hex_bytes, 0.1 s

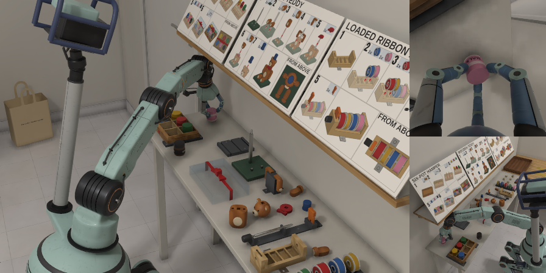R 26 1012 2057, 16 95 28, 48 -33 82, 37, tips 0 -28 146, 23 13 146, -22 13 146. Base. Camera 1065, 0 48 87, 100 0 0

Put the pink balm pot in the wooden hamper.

84F7AD7707A27F47DFD778008187F47EE7F37F48197EC7F2800800800
